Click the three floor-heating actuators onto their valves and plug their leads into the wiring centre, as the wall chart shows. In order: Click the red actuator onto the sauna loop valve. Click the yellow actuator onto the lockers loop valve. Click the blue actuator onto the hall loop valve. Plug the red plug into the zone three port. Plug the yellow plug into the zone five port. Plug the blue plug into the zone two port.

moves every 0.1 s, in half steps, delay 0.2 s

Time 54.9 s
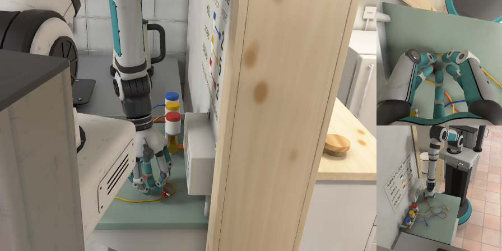C528 R488650450519596481433527569027t500479646i520493647m513517646r487517647l480493647e471493431

R506514489499516502500
R506514489
R509510488500502500500
R511504483
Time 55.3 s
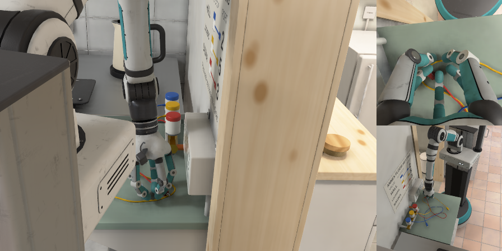C528 R489653448515596478446527580027t500479646i520493647m513517646r487517647l480493647e473495432

R513500477
R513498475
R515498476
R516500478
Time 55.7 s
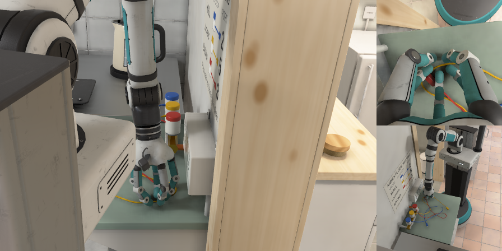C528 R491654444514596478446527580027t500479646i520493647m513517646r488517646l480493647e476495431

R514498479
R504490489
R497482501
R494476517500494500500
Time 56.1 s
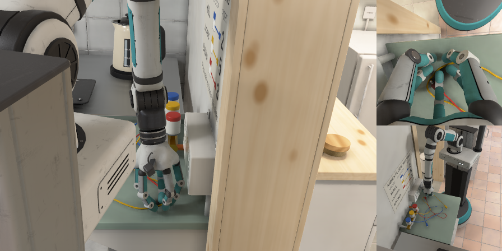C528 R494653440514596478446527580027t500479646i520493647m513518646r488517646l480493647e478494430

R494474530500488500500
R493482542500486500500
R492492550500486500500
R494496553500484500500
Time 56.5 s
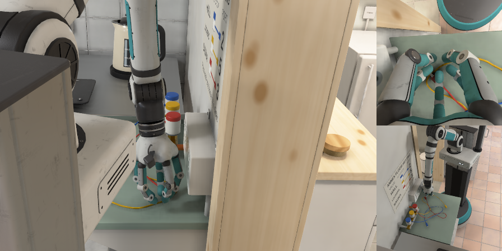C528 R493648445516596479441527576027t500479646i520493647m513518646r488517646l480493647e474491429

R494496553502484501500
R496496541502488501500
R498496529500492500500
R499496515500496500500
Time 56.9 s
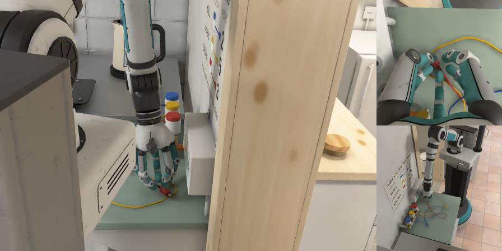C528 R491648457518596481433526569027t500479646i520493647m513518646r488517646l480493647e471493431

hold
hold
hold
R509506493500502500500
R514512486500504500500
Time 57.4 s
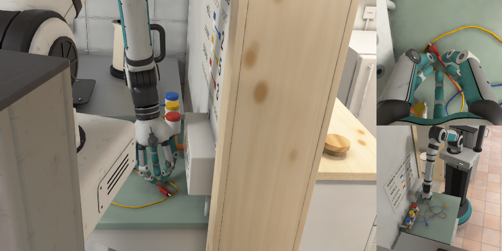C528 R491647460519596481431527568027t500479646i520493647m513518646r488517646l480493647e471494431

R515514482500504500500
R514510486500504500500
R510510491
R505514493
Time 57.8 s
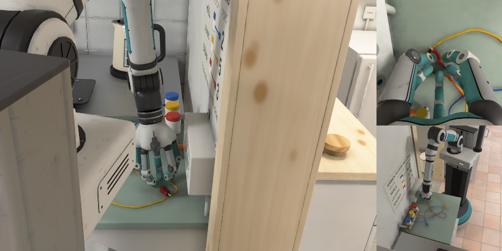C528 R493650457518596480433527569027t500479646i520493647m513518646r488517646l480493647e473495432

R501514496
R501512498
R500506500
R497502501502502501500
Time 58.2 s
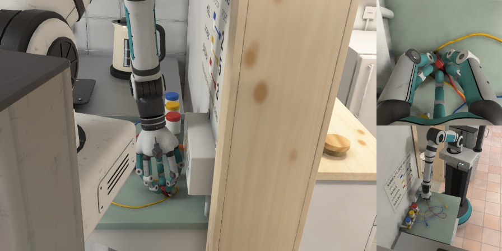C528 R494653457518596480434527570027t500479646i520493647m513518646r488517646l480493647e474498433

R490502503502504501500
R485502507500506500500
R479502511500510500500
R476502515502512501500
